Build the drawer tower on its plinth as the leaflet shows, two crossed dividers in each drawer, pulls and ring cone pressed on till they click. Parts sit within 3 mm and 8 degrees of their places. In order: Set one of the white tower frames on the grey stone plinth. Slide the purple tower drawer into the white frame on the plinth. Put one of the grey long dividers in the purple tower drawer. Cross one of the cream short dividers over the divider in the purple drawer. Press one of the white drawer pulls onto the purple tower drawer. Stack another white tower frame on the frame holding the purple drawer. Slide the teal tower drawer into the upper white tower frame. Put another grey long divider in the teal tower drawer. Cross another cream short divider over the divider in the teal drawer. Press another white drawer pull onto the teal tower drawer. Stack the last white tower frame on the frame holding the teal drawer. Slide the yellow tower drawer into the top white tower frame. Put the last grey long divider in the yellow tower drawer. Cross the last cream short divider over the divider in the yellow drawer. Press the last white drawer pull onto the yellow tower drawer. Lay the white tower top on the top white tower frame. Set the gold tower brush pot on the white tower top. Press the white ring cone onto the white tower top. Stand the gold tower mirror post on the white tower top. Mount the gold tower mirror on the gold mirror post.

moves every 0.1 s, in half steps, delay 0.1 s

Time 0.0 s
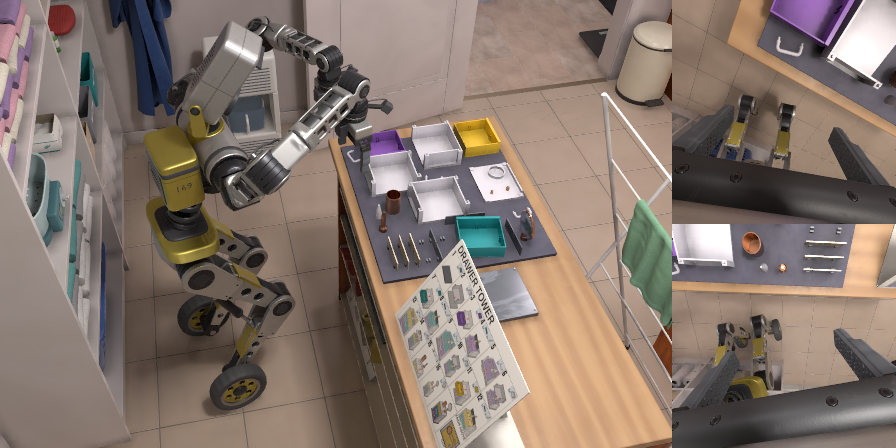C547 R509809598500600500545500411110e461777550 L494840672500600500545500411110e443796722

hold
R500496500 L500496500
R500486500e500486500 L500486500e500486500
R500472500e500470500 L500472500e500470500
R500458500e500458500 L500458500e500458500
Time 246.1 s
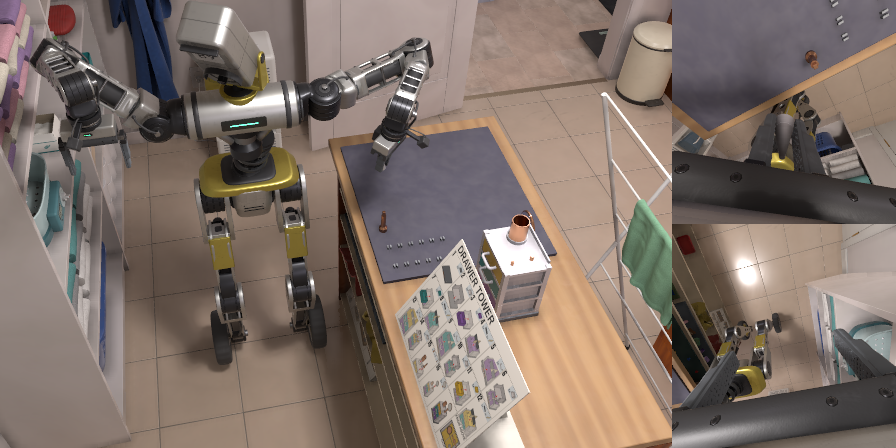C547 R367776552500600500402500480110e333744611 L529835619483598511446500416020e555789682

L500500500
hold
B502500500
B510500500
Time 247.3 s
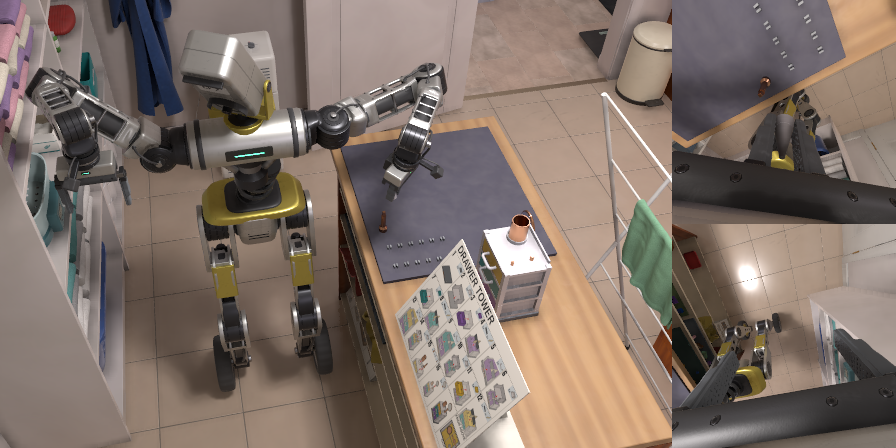C547 R373776521500600500402500480110e339744583 L535834588482598512446500416020e561790653

hold
hold
hold
hold
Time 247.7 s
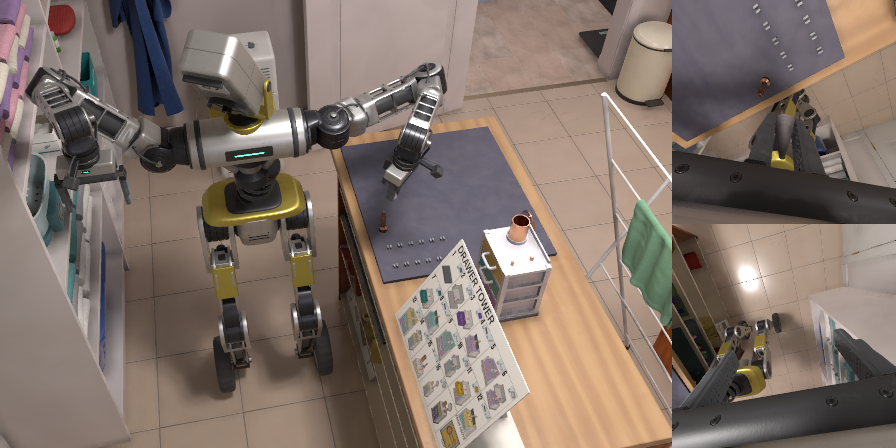C547 R373776523500600500402500480110e339744582 L535834589482598511446500416020e561789652

hold
L502500498500498500500
L516498488500488500500
L534496474500474500500
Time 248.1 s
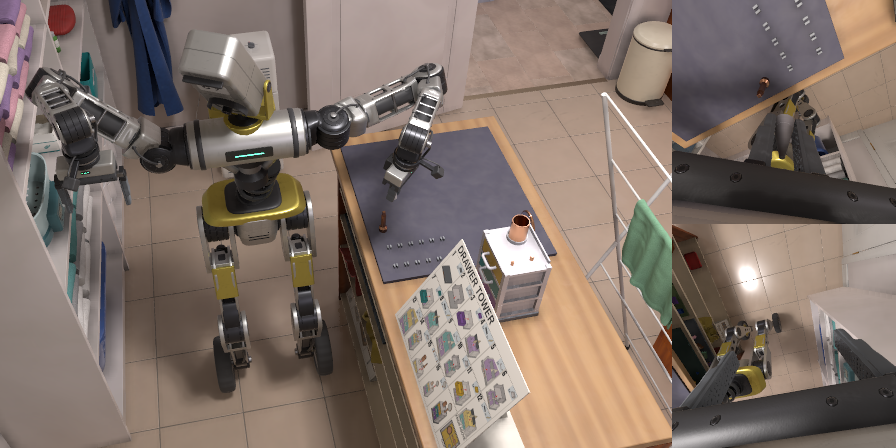C547 R373776522500600500402500480110e339744582 L536834588482598511447500415020e561789652

L554492458500458500500
L570490444500446500500
L580490436500440500500
L586490434500436498500
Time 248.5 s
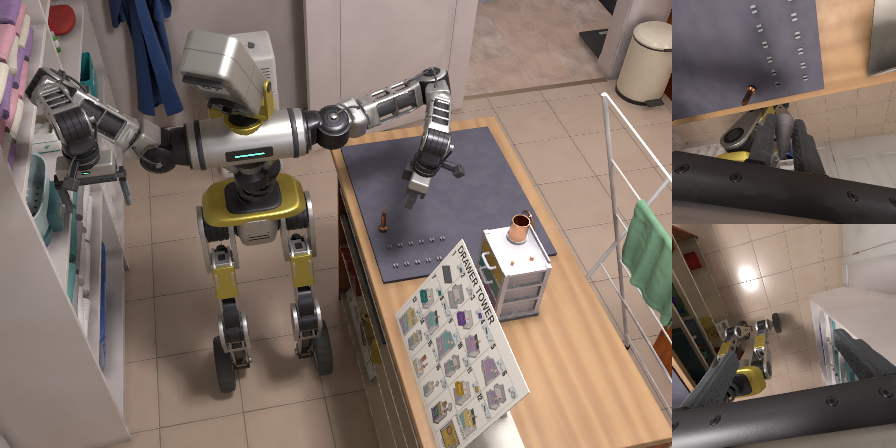C547 R373776522500600500402500480110e339744582 L548832578479598505478500403020e563790648

L588490434498434498500
L588490432498434498500
L588490432500434498500
L588490432500434498500
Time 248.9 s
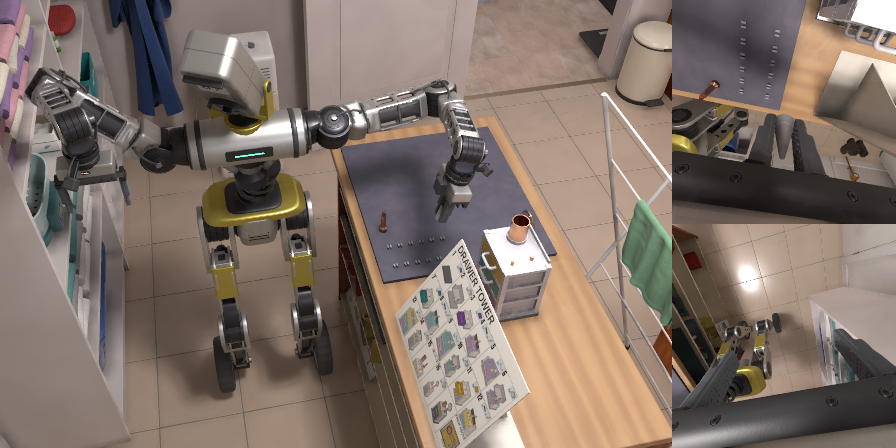C547 R373776522500600500402500480110e339744582 L566830564479598495525500403020e567793638

L588490432500434498500
L588488434500434498500
L590488434500434498500
L590488434500434498500e502518416
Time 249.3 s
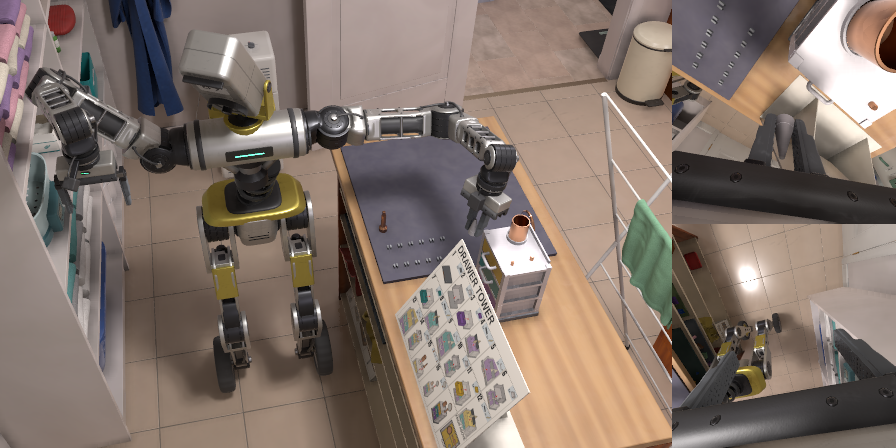C547 R373776522500600500402500480110e339744582 L585828550484598486567501426020e570799623

L586490436500438498500e496504414
L580492442500442496500
L560510456500456496500
L538528472500472496500
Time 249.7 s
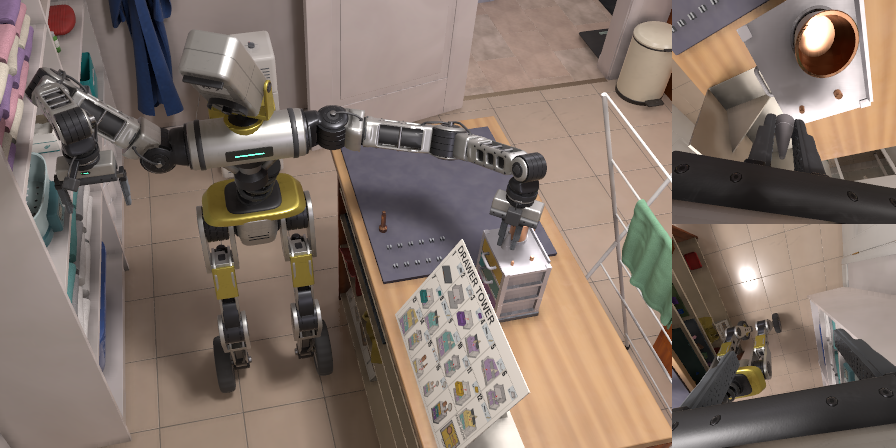C547 R373776522500600500402500480110e339744582 L602826537491598481592501462020e570801604

L520536486
L506534496498496498500
L500522500
hold
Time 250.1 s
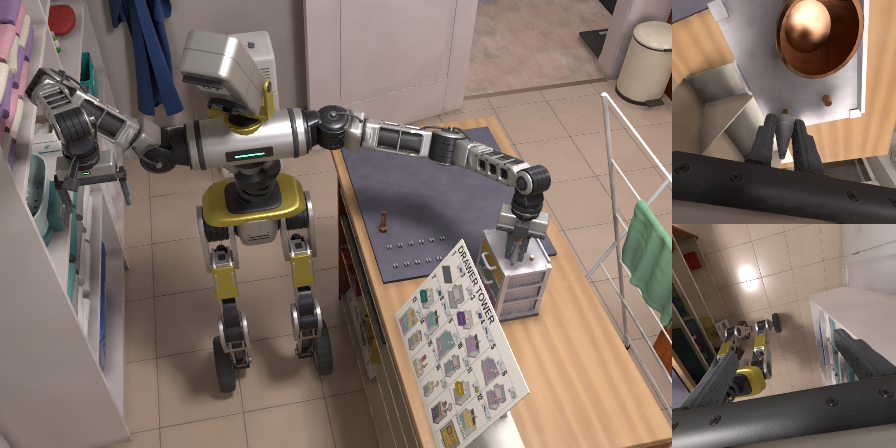C547 R373776522500600500402500480110e339744582 L605834534494598480595499470020e569803601

hold
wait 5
L500502500
L500506500
L500510500
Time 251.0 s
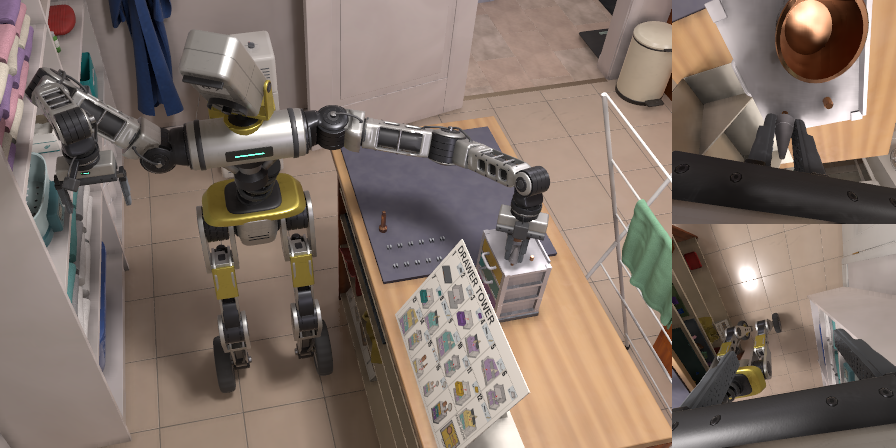C547 R373776522500600500402500480110e339744582 L605834534494598480595499470020e569803601

L502512500
L502512500
L500512500
L500508500
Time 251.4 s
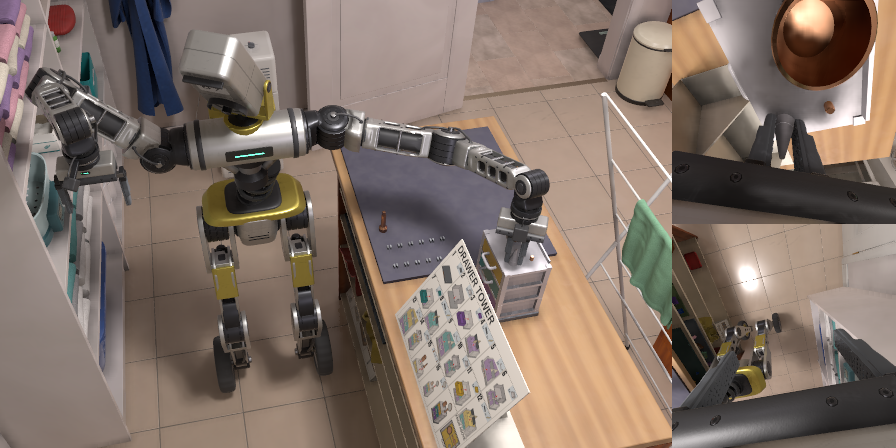C547 R373776522500600500402500480110e339744582 L605837534494598480595499470020e569804602

L500504500
hold
hold
hold
L500504500
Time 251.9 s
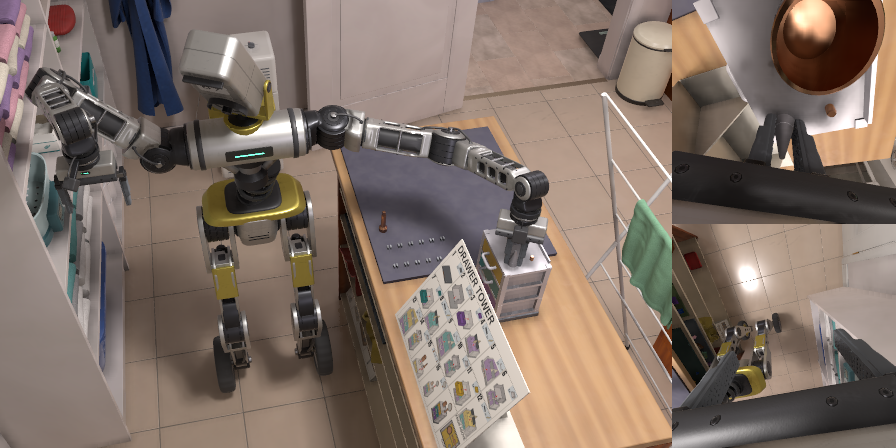C547 R373776522500600500402500480110e339744582 L605838534494598480595499470020e569804602

L500510500
L500514500
L500518500
L500520500
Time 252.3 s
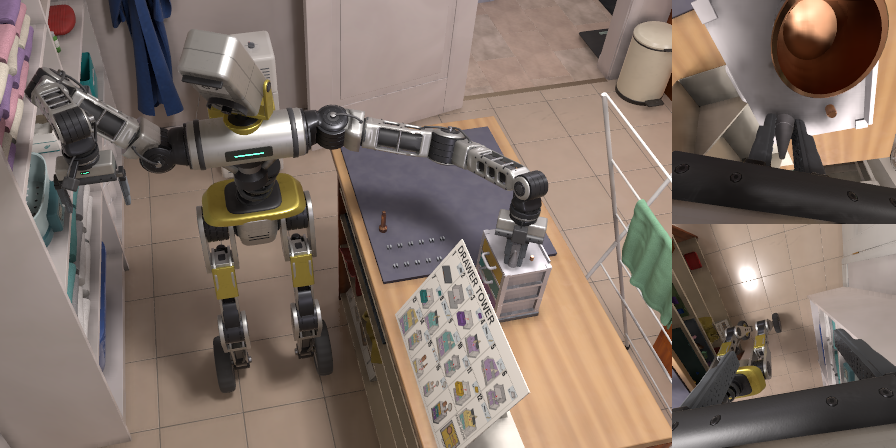C547 R372776522500600500402500480110e339744582 L605838534495598479595499470020e569804603

L500520500504500502500
L500518500
hold
L500516500
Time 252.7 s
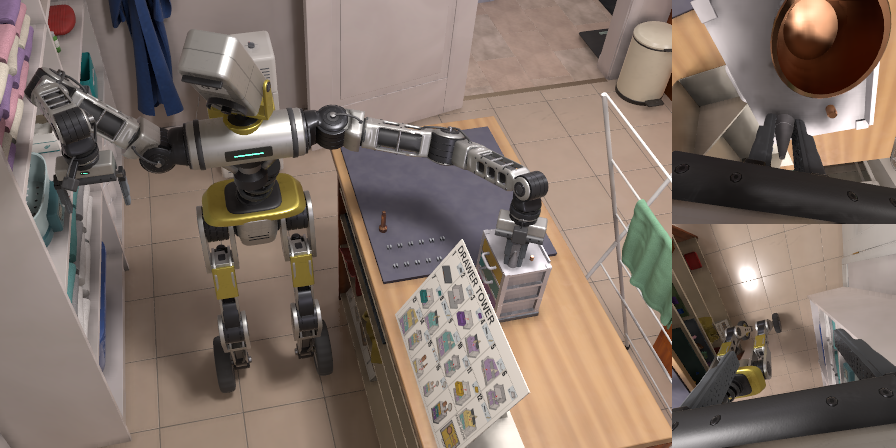C547 R372776522500600500402500480110e339744582 L605838534494598479595499470020e569805603

L500508500
L500500500
L500498500
hold
hold
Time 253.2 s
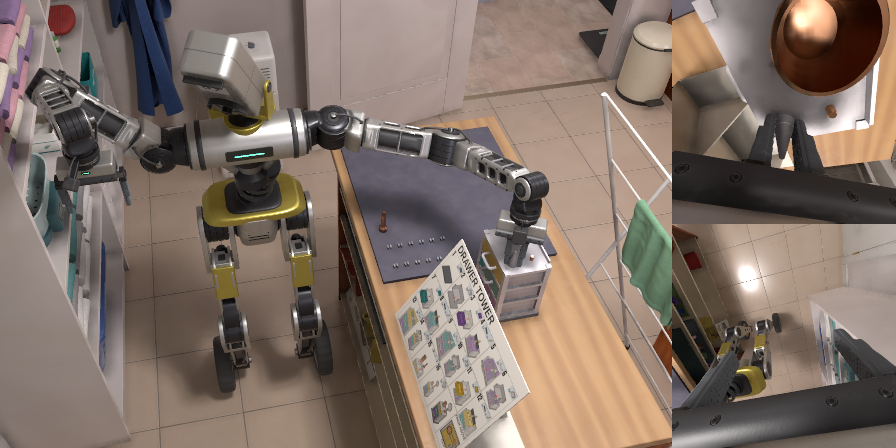C547 R373776522500600500402500480110e339744582 L605838534494598480595500470020e569805602

L500498500500500500514
hold
hold
hold
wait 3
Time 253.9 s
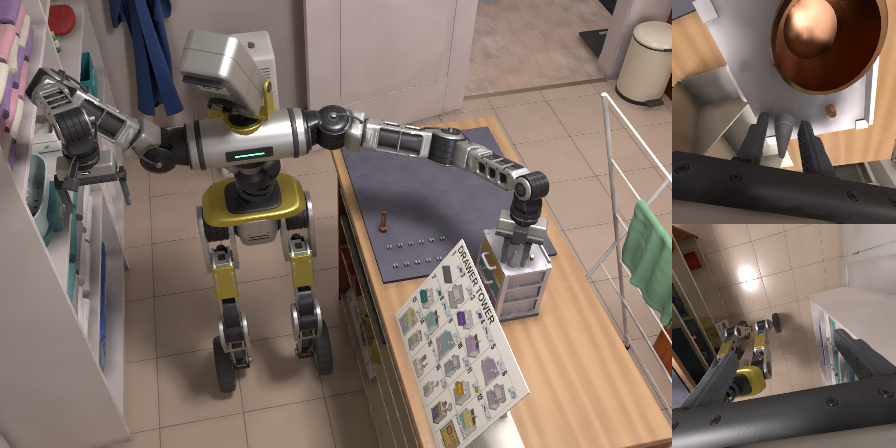C547 R373776522500600500402500480110e339744582 L605838534494598480595500470034e569804602

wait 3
L500480500
L500458500
L500440500
L500434500
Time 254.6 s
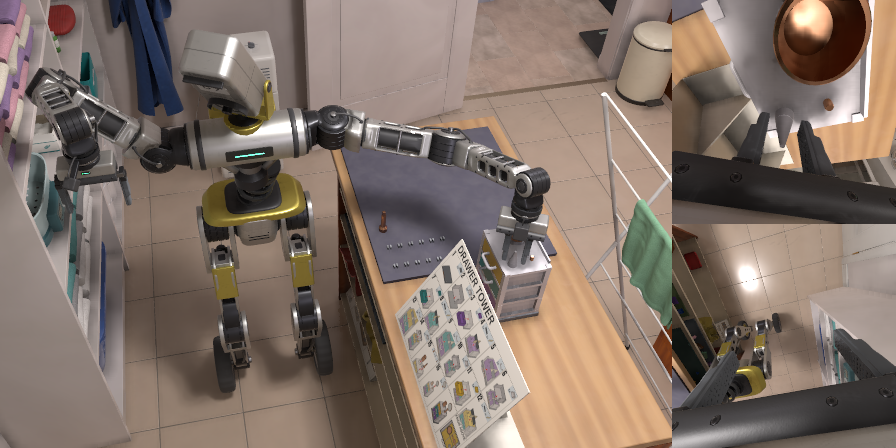C547 R373776522500600500402500480110e339744582 L605834534494598480595500470034e569803601

L498430502
L494436506500504500500
L482462516498510500500
L470492528498518502500
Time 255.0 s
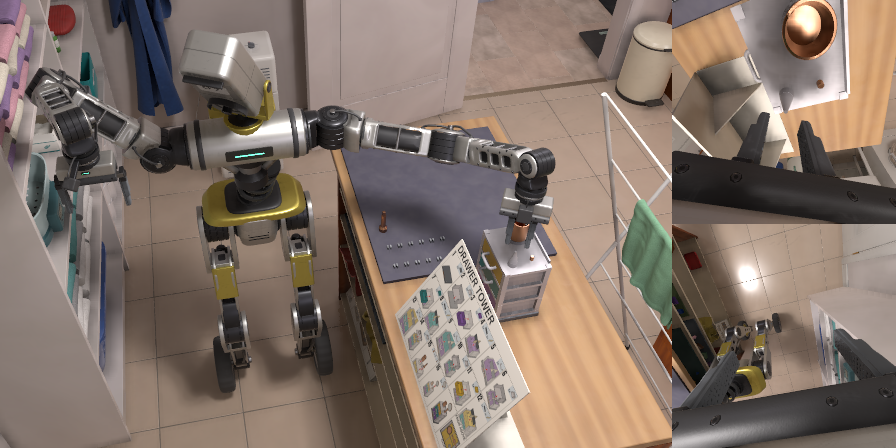C547 R373776522500600500402500480110e339744582 L605819535494598480595500469034e568798596

L456514542498526502500
L442524552496534502500
L434530558494538504500
L432530560496538506500
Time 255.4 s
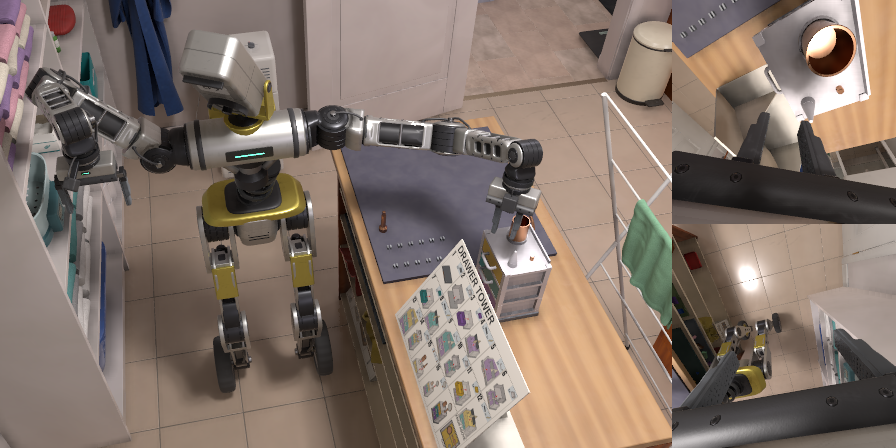C547 R373776522500600500402500480110e339744582 L596820543490597479588499452034e570801610

L434530560496538506500
L434530558496538506500
L434530560496538506500e480464586
L434530560496538506500e476472578
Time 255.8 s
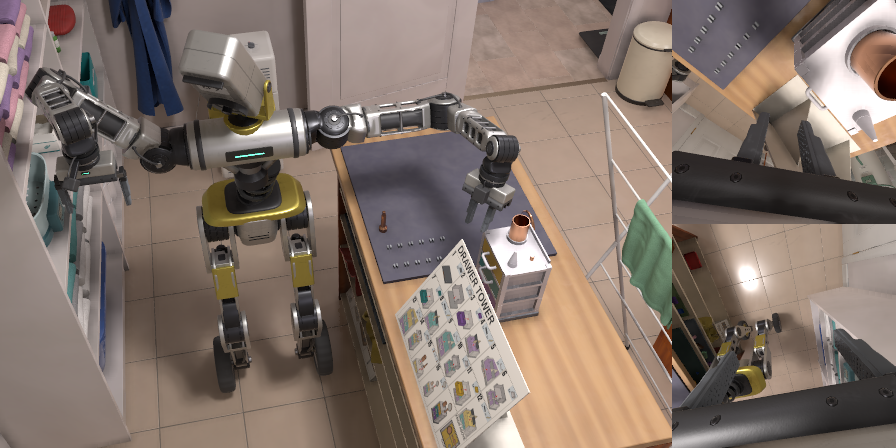C547 R373776522500600500402500480110e339744582 L582827556482596481572500430034e569795631

L434532560496538506500
L434532560496538508500
L434530560498538508500
L434530560498538506500
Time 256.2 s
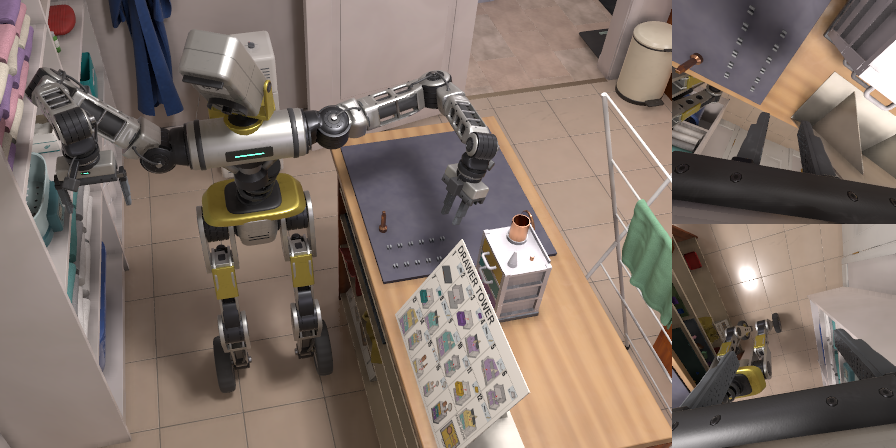C547 R373776522500600500402500480110e339744582 L569833568473595484550500413034e564789646

L436530560498538506500
L436530562498538508500
L436530562500538506500e472496540
L436530562500538506500
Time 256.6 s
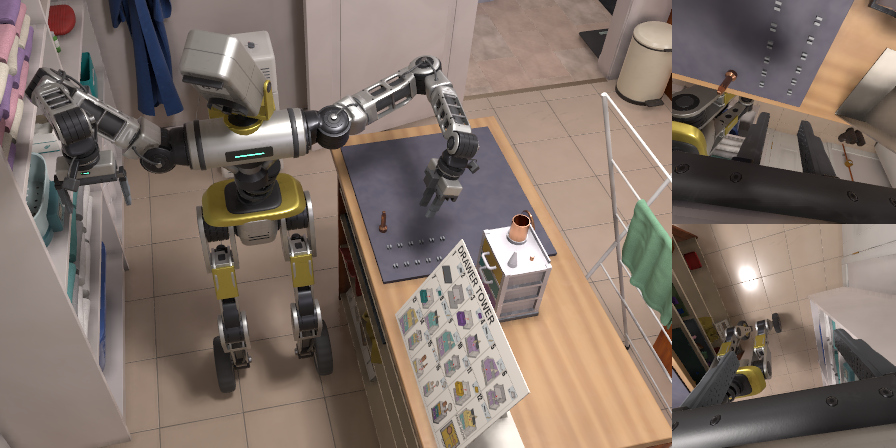C547 R373776522500600500402500480110e339744582 L555840581466594491524500403034e558786656

L438528560500538506500
L438528560500536508500
L440528560500536506500
L444530556502534506500
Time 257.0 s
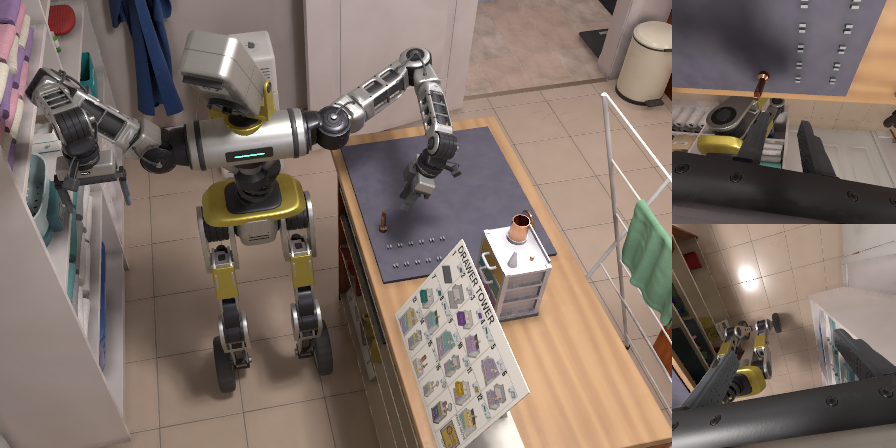C547 R373776522500600500402500480110e339744582 L541846595461592501496500400034e552785664

L456538544502526504500e486500516
L470546530502518504500
L486546514500510502500
L496540504
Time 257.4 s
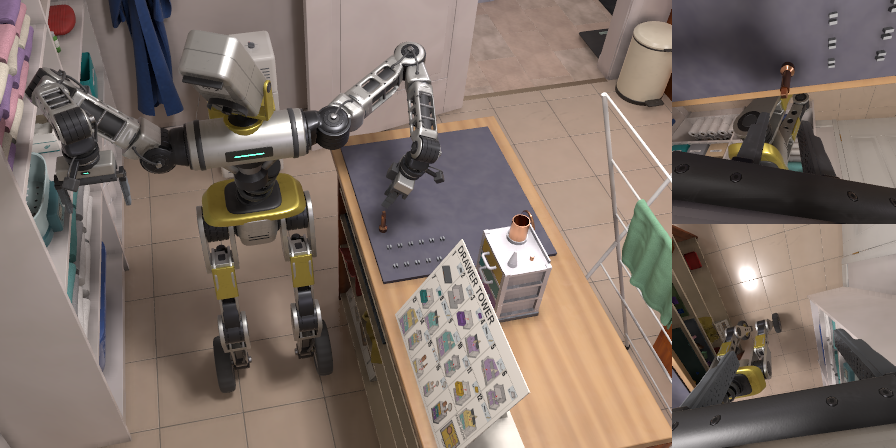C547 R373776522500600500402500480110e339744582 L532854604459591510476500403034e548784668

L500524500
hold
hold
hold
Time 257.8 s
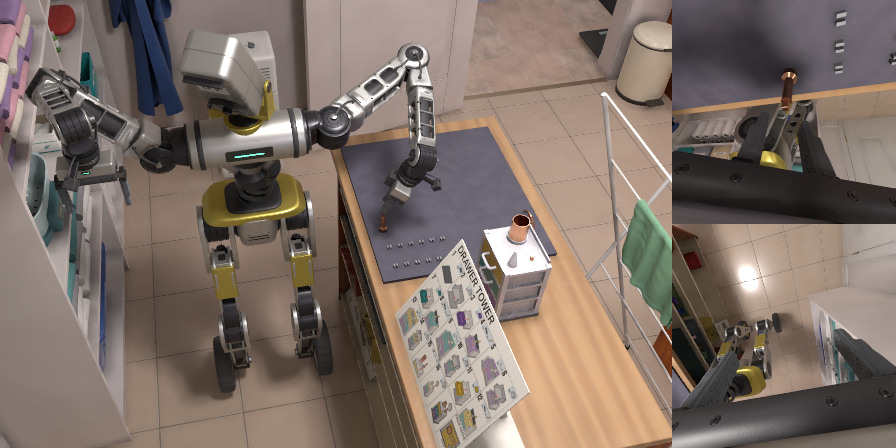C547 R373776522500600500402500480110e339744582 L531860605459590511475500403034e550784666

L502504500500504500500
L502510500500510498500
L502526500
L500542500500506500500
L500552502
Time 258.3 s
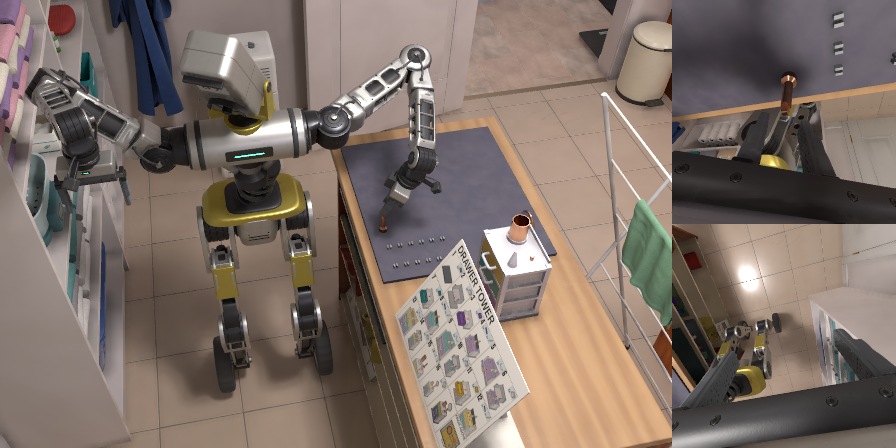C547 R373776522500600500402500480110e339744582 L532862605460591512471500404034e551784664

L500554500e520514480
L500544500
L500530500
L500514500
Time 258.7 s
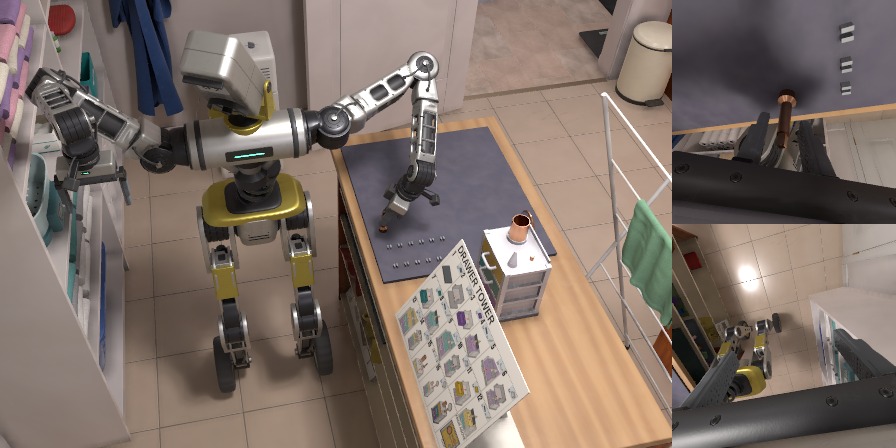C547 R373776522500600500402500480110e339744582 L532873605460591513469500405034e556787660

hold
hold
L500500500500500500466
hold
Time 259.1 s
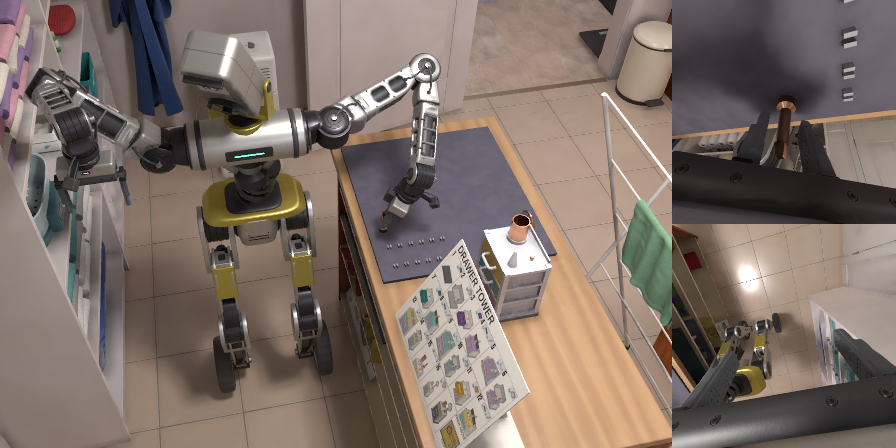C547 R373776522500600500402500480110e339744582 L532875605460591513469500405034e556787659

hold
hold
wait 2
L500480500
L500456500
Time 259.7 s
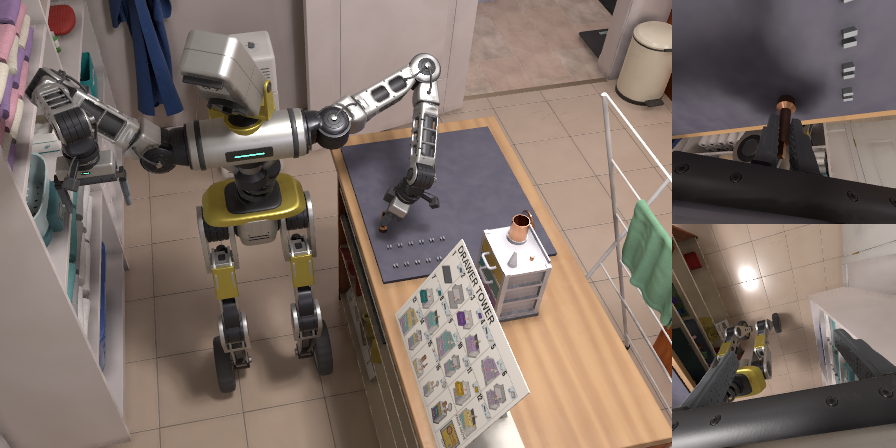C547 R373776522500600500402500480110e339744582 L532875605460591513469500405013e556787659

L500428500
L502410498500498500500e468492536
L512402484500492500500e478500526
L524404470502484502500e496504506
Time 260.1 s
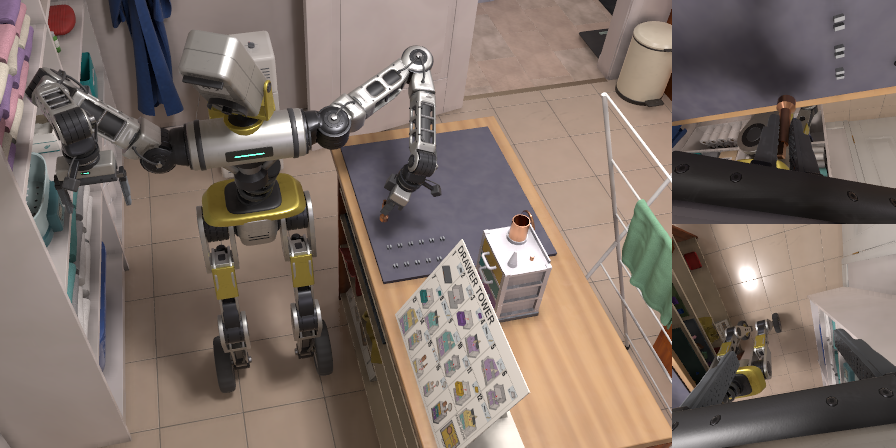C547 R373776522500600500402500480110e339744582 L532861605460591512470500405013e551784665

L540424450502474502500e516506486
L550448434500466500500e530512468
L556462426500462500500
L558466426500462500500
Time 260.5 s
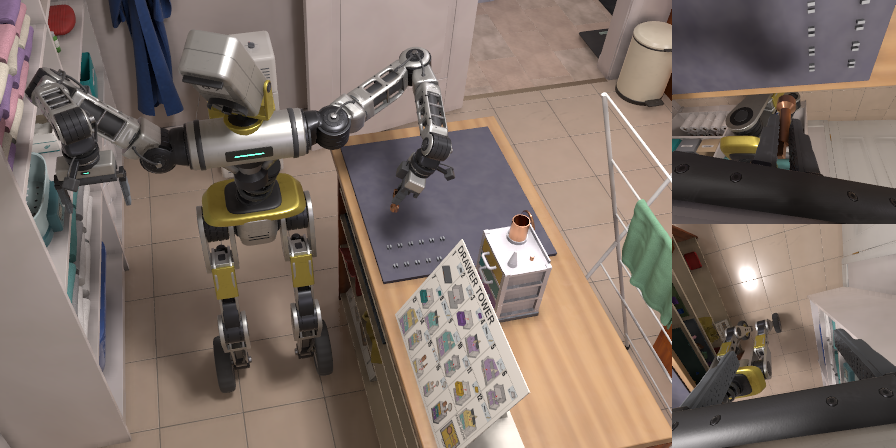C547 R373776522500600500402500480110e339744582 L539845595459591506487500401013e553786663

L560468426500462500500
L560468428498462500500
L562468432498462500500
L564468434500462500500
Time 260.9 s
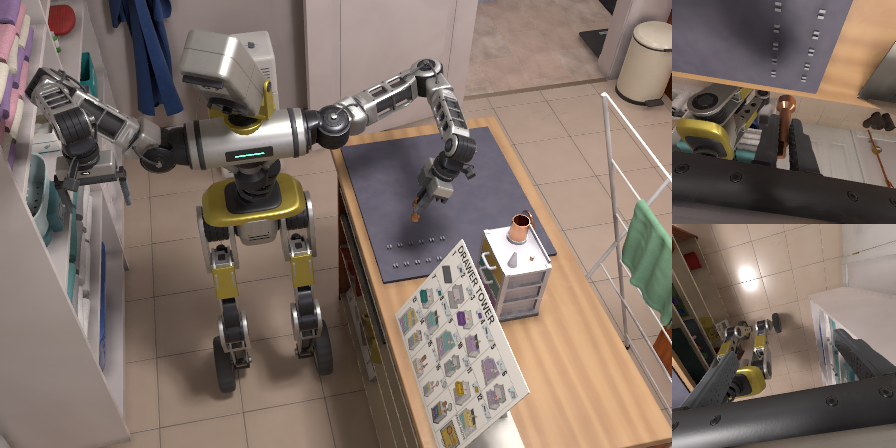C547 R373776522500600500402500480110e339744582 L552838579458591494515501401013e560788653

L566468436500462498500
L568470440500462498500
L572470444500462498500
L574468446500462500500
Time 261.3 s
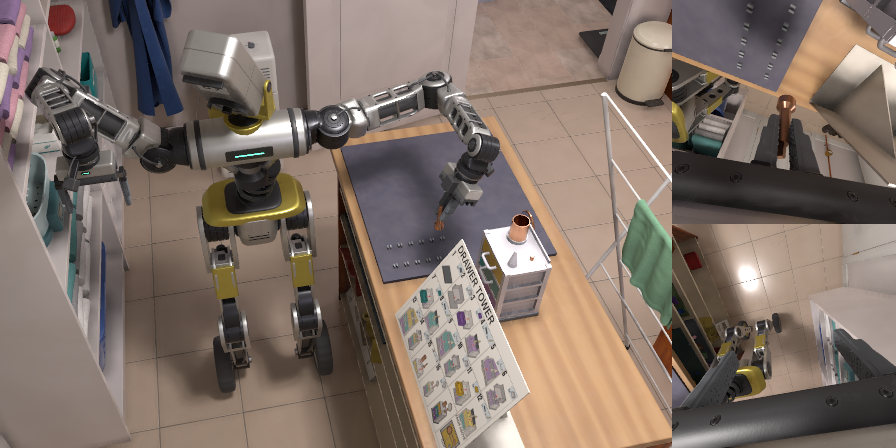C547 R373776522500600500402500480110e339744582 L566831566461591483542501409013e565791643

L576468450498462500500
L578468452498462498500
L582466456500462498500
L584468458500462498500
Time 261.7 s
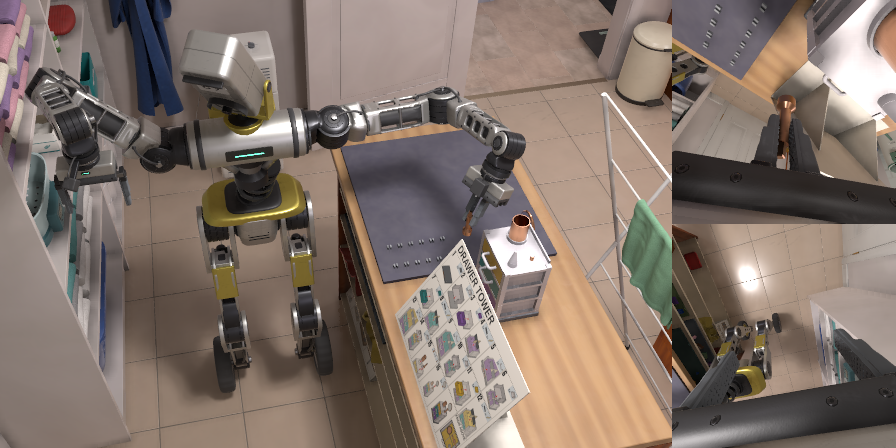C547 R373776522500600500402500480110e339744582 L582824555467590473565501424013e569795632

L586468460500462498500
L588468462500462498500
L588468464500462498500
L586470464500462498500
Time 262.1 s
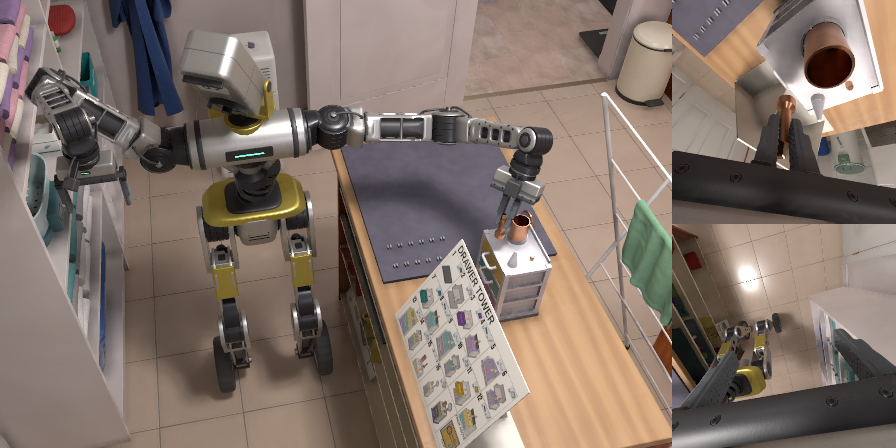C547 R373776522500600500402500480110e339744582 L600817546476590465584501445013e571800614

L574480468500468498500
L560500476502474496500
L540530486502484496500
L522554494500492496500
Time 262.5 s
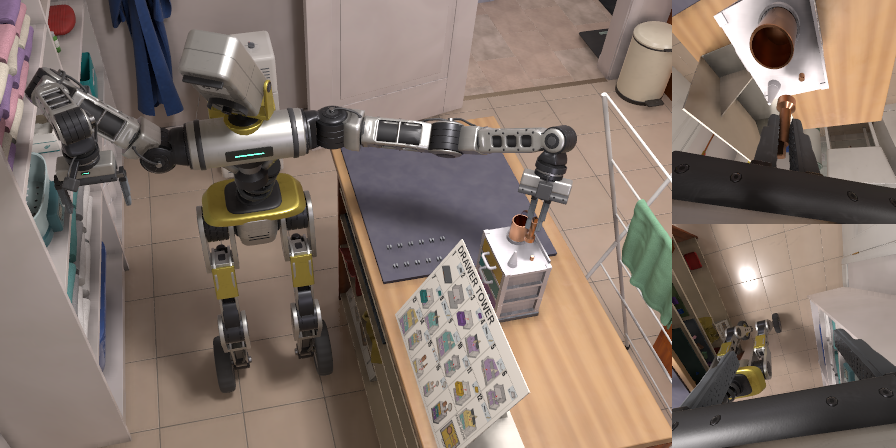C547 R373776522500600500402500480110e339744582 L615814539484590460594502467013e568793596

L510558500
L504544502
Re502500500 L500522500e504508514
L500506500500500500500
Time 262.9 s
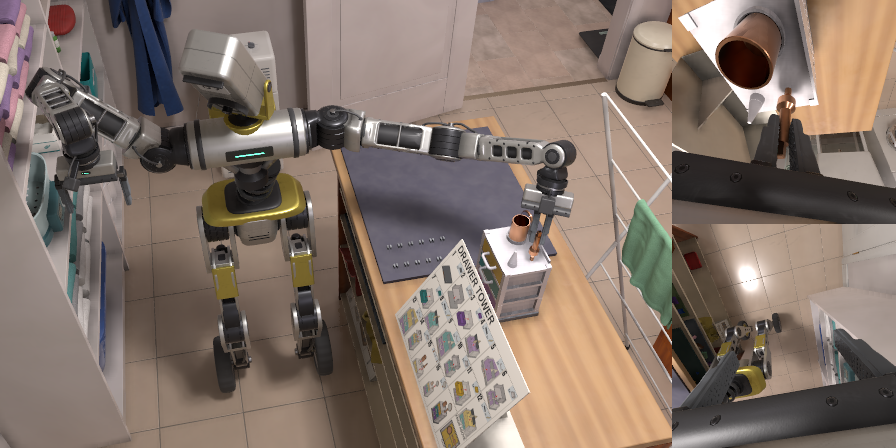C547 R373776522500600500402500480110e339744582 L618825539487591460595500470013e569798599

hold
hold
hold
L500504498
L500508498
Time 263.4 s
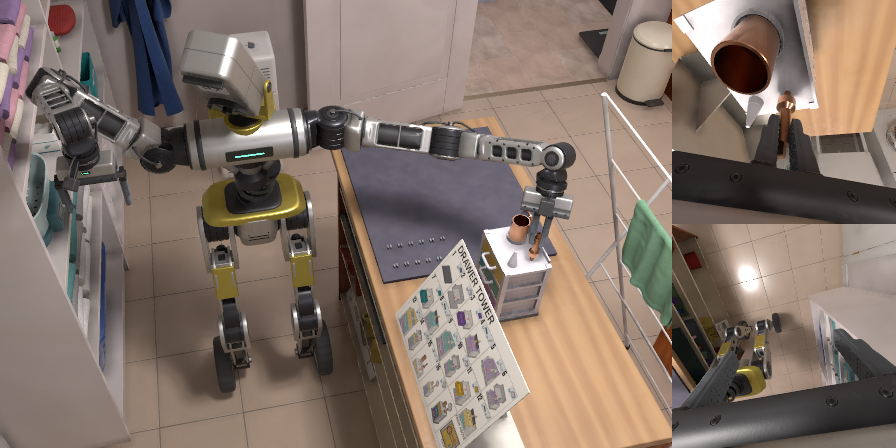C547 R373776522500600500402500480110e339744582 L618825539487591460595500470013e569798600

L500512498
L500512500
L500510500
L500508500
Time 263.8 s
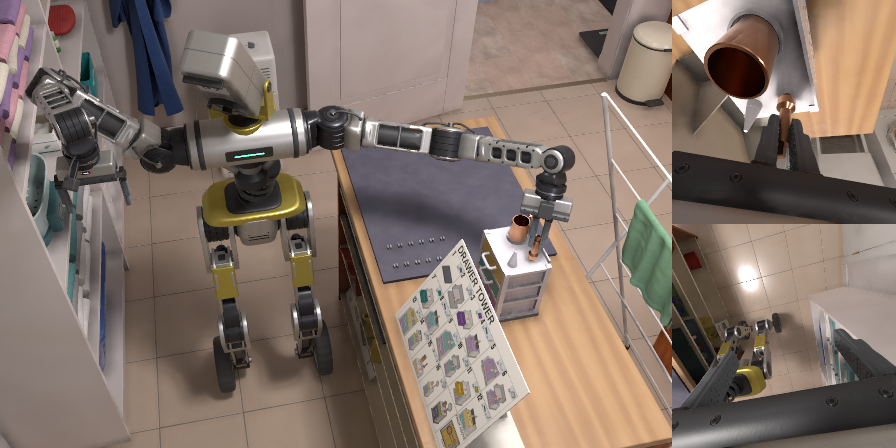C547 R373776522500600500402500480110e339744582 L618828538487591460595500470013e569799600

L500510500
L500510500
hold
hold
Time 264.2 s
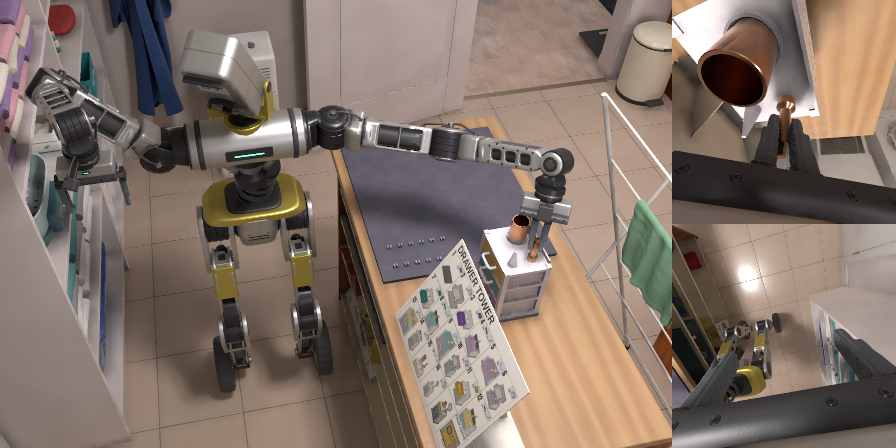C547 R373776522500600500402500480110e339744582 L618830538487591460595500470013e569800601

hold
L500500500500500500515
hold
hold
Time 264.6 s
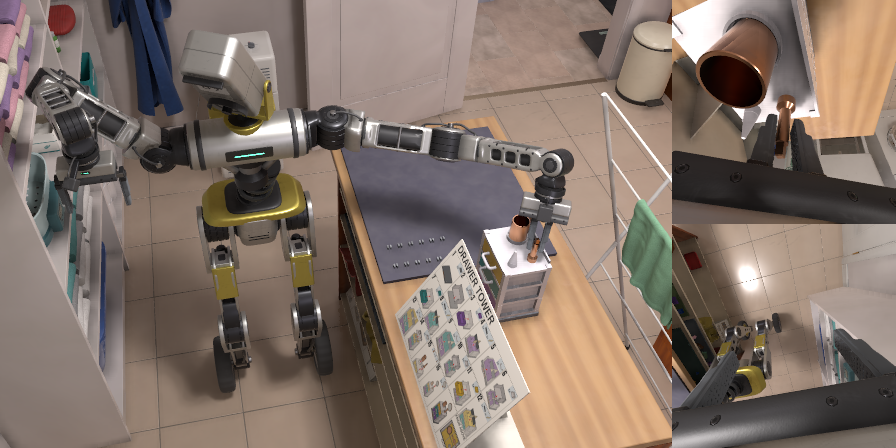C547 R373776522500600500402500480110e339744582 L618830538487591460595500470028e569800601

hold
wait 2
L500478500
L500456500
L498438500
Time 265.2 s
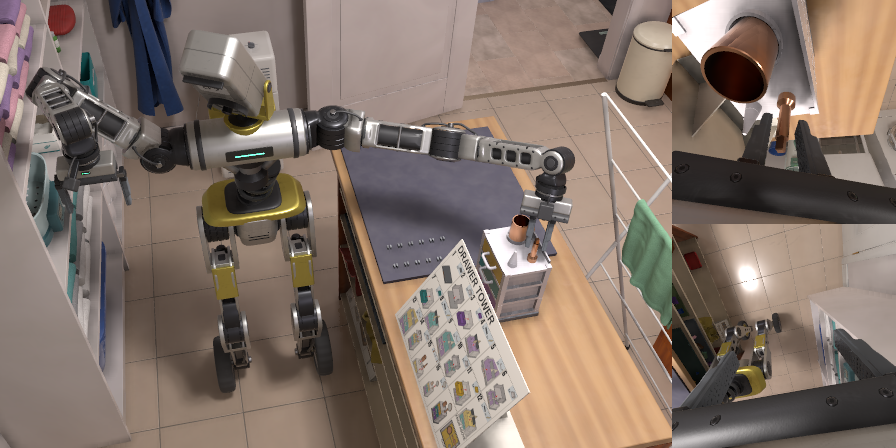C547 R373776522500600500402500480110e339744582 L618827538487591460595500470028e569800600

L498436502500500500503
L502448512500496500500
L508470526500492500500
L514490556498486500500
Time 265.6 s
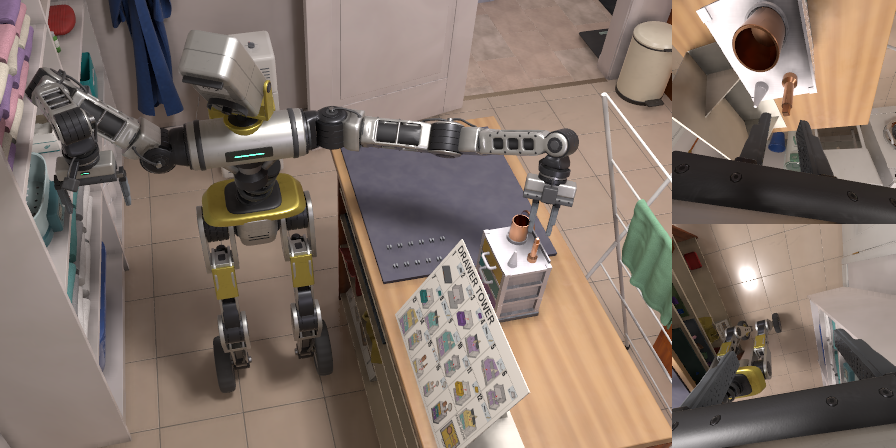C547 R373776522500600500402500480110e339744582 L618815540488591460596500472031e568793596

L520504582496480502500
L522510602494476502500
L522508606494474500500
L522506608496472500500
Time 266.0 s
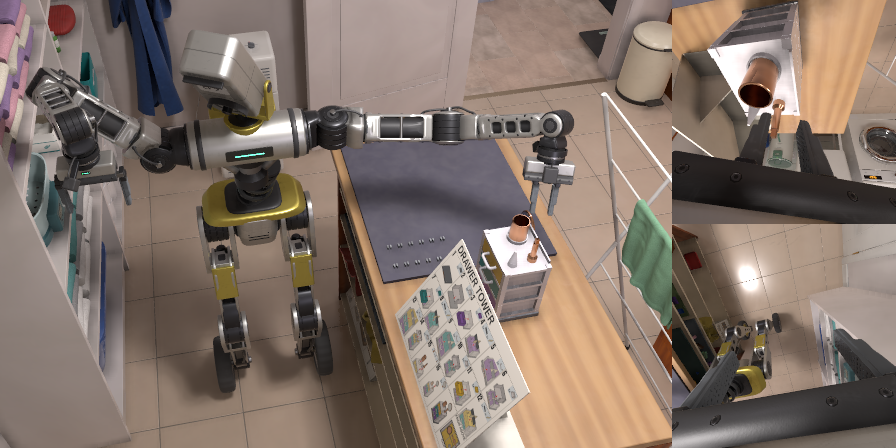C547 R373776522500600500402500480110e339744582 L622816558494589456599500487031e571797613

L522508608494472500500e483478618
L524514610494474500500e474478606
L524520608494474500500
L520534592496478500500
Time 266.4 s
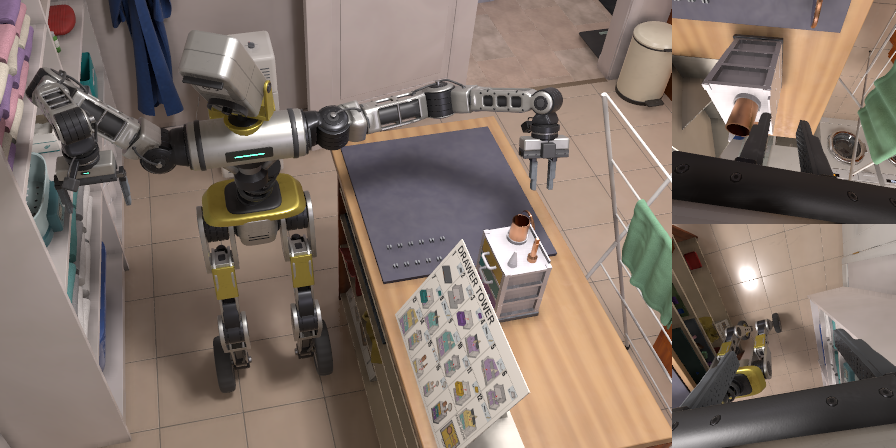C547 R373776522500600500402500480110e339744582 L628818581504588452600500507031e567794638

L516550574498482500500
L512562550498488500500
L508570532498492500500
L504576516500496500500
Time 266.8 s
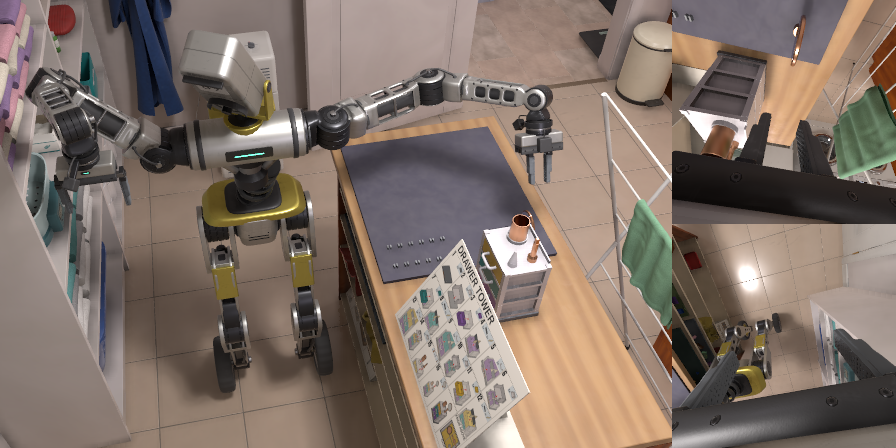C547 R373776522500600500402500480110e339744582 L631829595510586451598500519031e562793651

L500578506
L500576502
L500574500
L500562500
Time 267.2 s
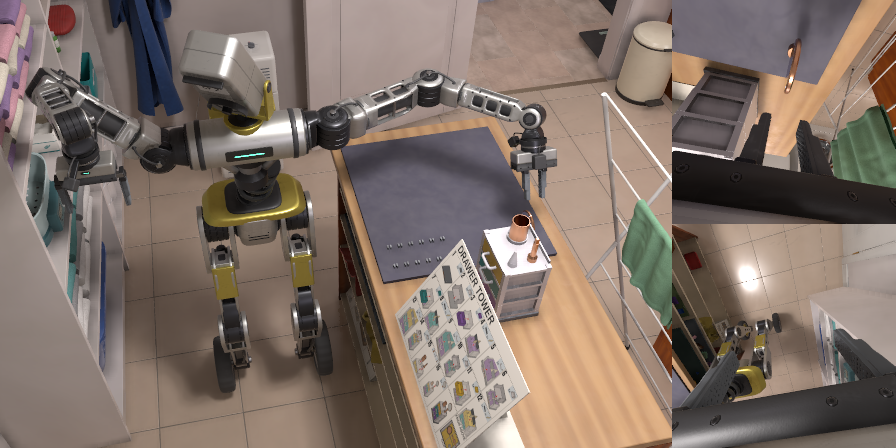C547 R373776522500600500402500480110e339744582 L631846596510586451598500520031e560796654

L500546500
L500524500
hold
hold
